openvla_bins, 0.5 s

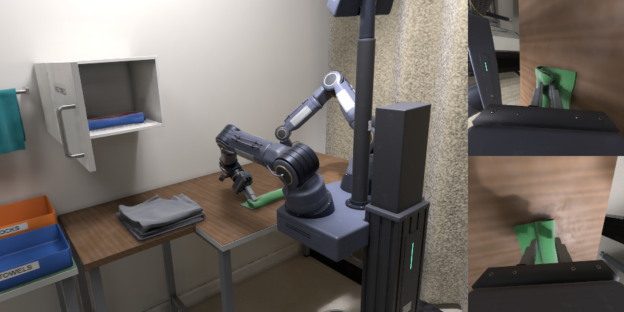R 265 110 1689, 17 98 14, 56 2 -82, 35. L 84 193 1581, 49 76 -42, -34 61 71, 11. Base. Camera 665, -6 -96 -28

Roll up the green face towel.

139 133 113 169 117 157 82 128 128 128 128 128 128 22 128 128 128
